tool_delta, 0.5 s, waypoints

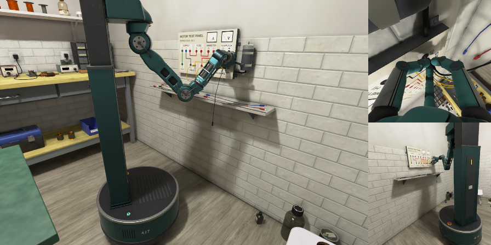R 277 119 1280, 12 48 87, -83 53 -17, 6, tips 0 -8 150, 11 6 152, -12 7 152. Base. Camera 1133, 0 37 93, 100 -1 0

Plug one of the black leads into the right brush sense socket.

R500496506502500500494t500500500i487497494m513497494 B500500500
